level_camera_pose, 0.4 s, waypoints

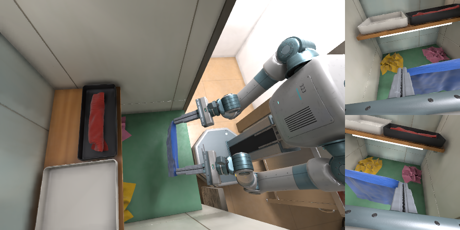R 110 754 300, -82 55 -13, -18 -3 98, 2. L 119 762 69, -86 51 -7, -8 1 100, 2. Base. Camera 1850, 11 91 40, 99 -12 0
R528688325418555487482497598002 L530690267414551493492501600002 B500500500

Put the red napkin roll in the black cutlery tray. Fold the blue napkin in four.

R527688326417555488483496599000 L530690266414551491491503600000
